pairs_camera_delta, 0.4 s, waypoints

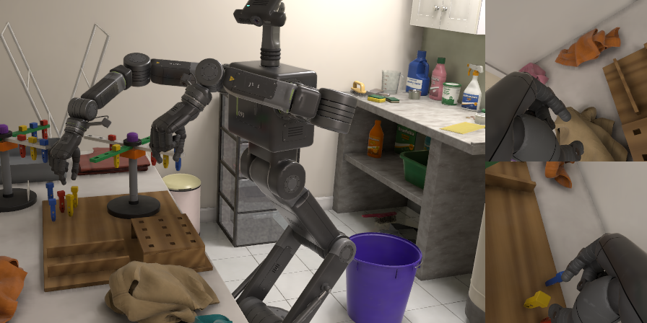R -534 52 1752, -3 95 31, -38 27 -88, 17, tips 15 24 124, 15 69 125, 6 44 75, -10 40 66, -21 39 60. L -181 -11 1381, -4 95 31, 86 -12 50, 15, tips 15 -26 124, 15 -68 125, 6 -43 74, -10 -40 66, -22 -39 59. Base. Camera 1542, 4 -95 -30

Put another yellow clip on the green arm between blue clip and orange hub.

R: position x=-3 y=+53 z=+17 rotation rx=-0.4 ry=+0.5 rz=+0.0 grip=-1 thumb thumb_x=+0 thumb_y=+0 thumb_z=+0 index index_x=+0 index_y=+0 index_z=+0 middle middle_x=+0 middle_y=+0 middle_z=+0 ring ring_x=+0 ring_y=+0 ring_z=+0 little little_x=+0 little_y=+0 little_z=+0 | L: position x=+0 y=-1 z=+0 grip=-1 thumb thumb_x=+0 thumb_y=+1 thumb_z=+0 index index_x=+0 index_y=+0 index_z=+0 middle middle_x=+0 middle_y=+0 middle_z=+0 ring ring_x=+0 ring_y=+0 ring_z=+0 little little_x=+0 little_y=+0 little_z=+0 | base forward=+0 left=+0 turn_left=+0.0
